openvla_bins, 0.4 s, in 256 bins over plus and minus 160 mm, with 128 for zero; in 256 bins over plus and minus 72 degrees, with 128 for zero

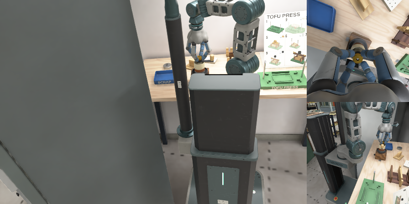R 245 -247 1402, 17 77 62, 83 23 -51, 32, tips 0 -25 158, 25 0 158, 0 26 157, -25 0 158. Base. Camera 891, -17 -77 -62

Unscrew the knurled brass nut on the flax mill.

128 128 128 119 86 95 39 128 127 127 129 128 128 128 126 129 128 128 128 128 128 128
